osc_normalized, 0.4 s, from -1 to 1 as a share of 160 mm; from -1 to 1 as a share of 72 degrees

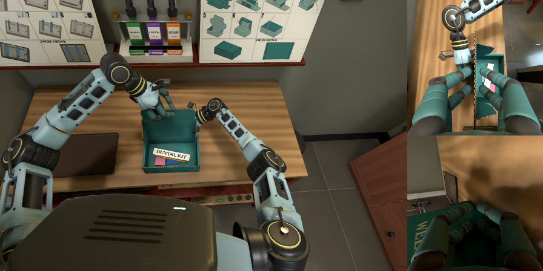R 542 -8 831, -13 84 -53, 8 -52 -85, 6, tips 18 -11 131, 19 11 131, -19 11 131, -19 -11 131. L 510 -3 1028, -2 -50 -87, -100 2 1, 13, tips 19 15 131, 19 -14 131, -19 -15 131, -19 15 131. Base. Camera 89 -58 1637, 47 -9 -88, -8 -100 6

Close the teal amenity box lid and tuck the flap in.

[0.000, 0.000, 0.000, 0.000, 0.000, 0.000, 0.90, 0.000, 0.000, 0.000, 0.000, 0.000, 0.000, 0.000, 0.000, 0.000, 0.000, 0.000, 0.000, 0.000, 0.000, 0.000, 0.000, 0.000, 0.000, 1.00, 0.000, -0.039, 0.001, 0.000, 0.033, 0.002, 0.000, 0.027, 0.002, 0.000, -0.027, 0.002, 0.000, 0.000, 0.000]
